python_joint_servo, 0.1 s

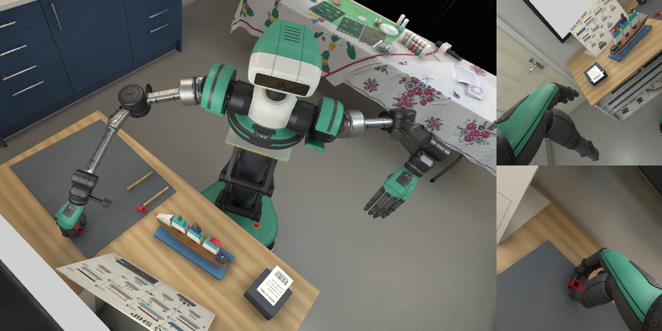R joints 58 69 -62 72 65 -42 24, 580 -523 22, 0 -1 -100, 96 -27 1, 14, tips 15 29 125, 24 58 126, 7 57 126, -10 40 66, -22 39 59. L joints 92 118 -50 120 124 -84 -18, 297 412 364, 0 0 -100, -87 49 0, 96, tips 15 12 123, 21 -106 124, 4 -106 125, -13 -107 122, -28 -104 102. Torso joints 245. Base. Camera 894 -8 1146, -59 -1 -81, -25 95 17
right.servo_j([1.019, 1.200, -1.089, 1.253, 1.136, -0.738, 0.425])
right.gripper.move(0.014)
right.move_thumb(0.015, 0.029, 0.125)
right.move_index(0.024, 0.058, 0.126)
right.move_middle(0.007, 0.057, 0.126)
right.move_ring(-0.010, 0.040, 0.066)
right.move_little(-0.022, 0.039, 0.059)
left.servo_j([1.612, 2.057, -0.879, 2.094, 2.164, -1.468, -0.322])
left.gripper.move(0.096)
left.move_thumb(0.015, 0.012, 0.123)
left.move_index(0.021, -0.106, 0.124)
left.move_middle(0.004, -0.106, 0.125)
left.move_ring(-0.013, -0.107, 0.122)
left.move_little(-0.028, -0.104, 0.102)
torso.move(0.245)
base.move(0.000, 0.000, 0.000)

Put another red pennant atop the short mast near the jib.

right.servo_j([1.018, 1.197, -1.090, 1.248, 1.134, -0.733, 0.425])
right.gripper.move(0.000)
right.move_thumb(0.016, 0.044, 0.121)
right.move_index(0.023, 0.054, 0.124)
right.move_middle(0.006, 0.053, 0.124)
right.move_ring(-0.010, 0.040, 0.063)
right.move_little(-0.021, 0.039, 0.057)
left.servo_j([1.611, 2.055, -0.878, 2.094, 2.163, -1.469, -0.320])
